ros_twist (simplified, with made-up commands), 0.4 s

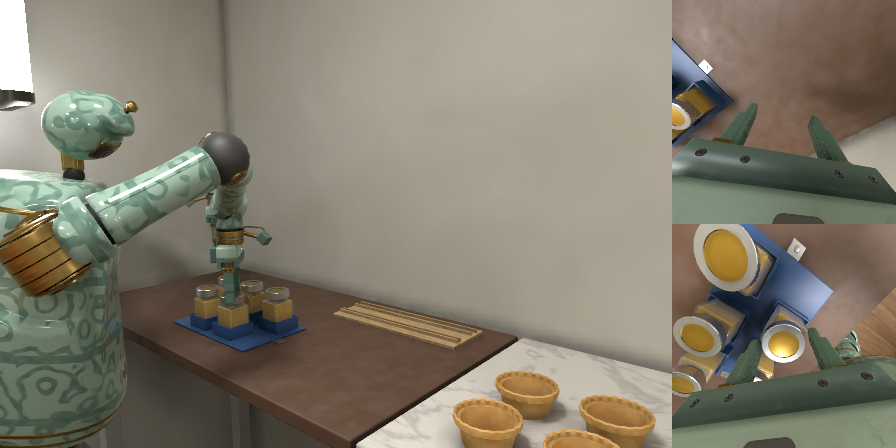R 390 107 104, 0 -1 -100, -27 -96 1, 65. L 401 487 156, 0 0 -100, 35 94 0, 72. Base. Camera 263 -1080 435, 30 94 -14, 95 -31 -2

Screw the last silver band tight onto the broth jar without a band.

right_twist: {linear: {x: -0.001, y: 0.000, z: 0.001}, angular: {x: 0.00, y: 0.00, z: 0.57}}
right_gripper: {position: 0.065}
left_twist: {linear: {x: 0.000, y: 0.000, z: 0.000}, angular: {x: 0.00, y: 0.00, z: 0.00}}
left_gripper: {position: 0.072}
cmd_vel: {linear: {x: 0.000, y: 0.000}, angular: {z: 0.000}}
